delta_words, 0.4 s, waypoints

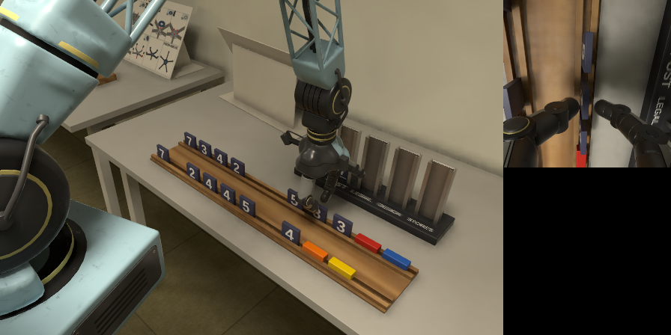R 156 608 761, 7 99 8, 69 -11 71, 19, tips 0 -22 176, 30 125 157, 0 20 178, -30 125 157. Camera 678, 0 56 83, 100 0 0

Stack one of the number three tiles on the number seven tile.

R down 16 near 1 tipaway 0 close 14t500506499i500499501m500490497r500498501
